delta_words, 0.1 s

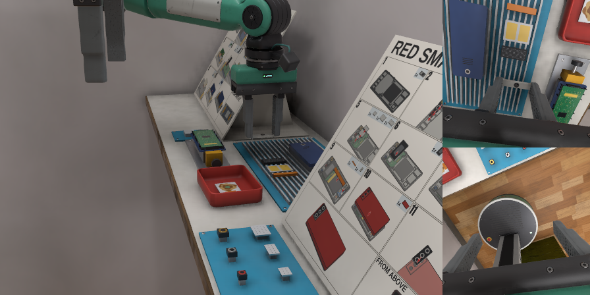R -124 100 575, 0 100 0, 2 0 -100, 110. L 77 294 943, 0 100 0, -98 0 -21, 42. Camera 356, 0 33 94, 100 0 0

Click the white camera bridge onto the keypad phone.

R right 0 tipaway 0 L left 39 up 11 away 23 tipaway 0 close 9
